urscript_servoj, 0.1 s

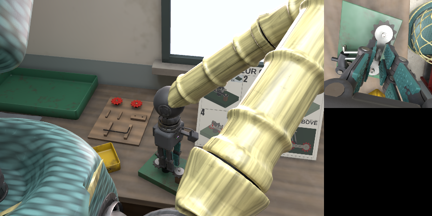R joints 127 31 31 129 -84 -43 14, 553 -156 99, 0 0 -100, -90 43 0, 17. Torso joints 662. Camera -182 -251 897, 77 12 -62, 15 -99 -1
servoj([2.2136, 0.5421, 0.5486, 2.2517, -1.4640, -0.7571, 0.2486])
rq_move(216)
set_torso([0.662])

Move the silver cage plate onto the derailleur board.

servoj([2.2078, 0.5396, 0.5457, 2.2493, -1.4705, -0.7523, 0.2434])
